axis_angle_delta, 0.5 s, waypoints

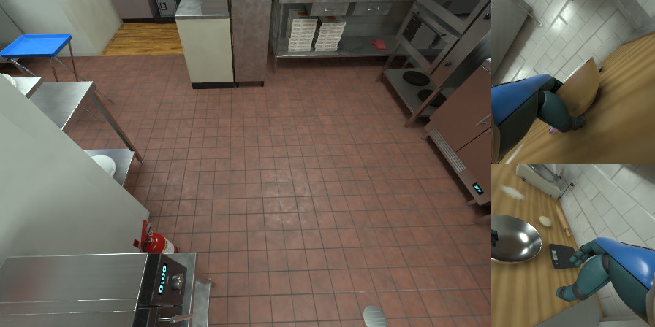R 622 -265 262, 6 7 -100, 70 71 9, 60, tips 15 9 124, 21 84 126, 4 84 125. L 484 -66 34, 57 8 -82, -81 -12 -57, 30, tips 15 -24 124, 21 -69 125, 4 -70 125. Base. Camera -1541 599 838, 2 56 -83, 100 -4 -1

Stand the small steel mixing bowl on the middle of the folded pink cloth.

right position: 0.0 0.0 0.0; gripper: 6.0; thumb: 0.0 0.0 0.0; index: 0.0 0.0 0.0; middle: 0.0 0.0 0.0
left position: 0.0 0.0 0.0; rotation: 0.49 0.14 -0.86 0.1; gripper: 1.8; thumb: 0.0 -0.5 0.0; index: 0.0 0.9 0.0; middle: 0.0 0.8 0.0
base: 0.0 0.0 0.0
